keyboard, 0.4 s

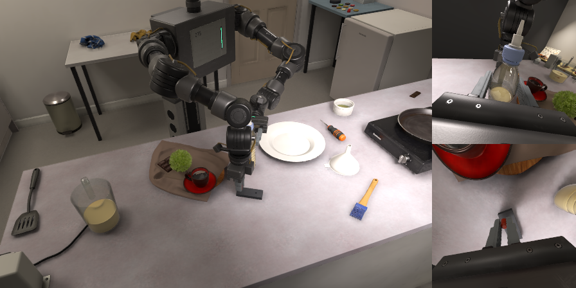R 37 752 713, 0 100 1, 39 -1 92, 12. L 77 659 844, -25 9 -96, -97 -1 25, 52. Base. Camera 796, -4 62 78, 100 6 0

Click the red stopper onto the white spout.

R> d1 r84 w11 x12 L> x2
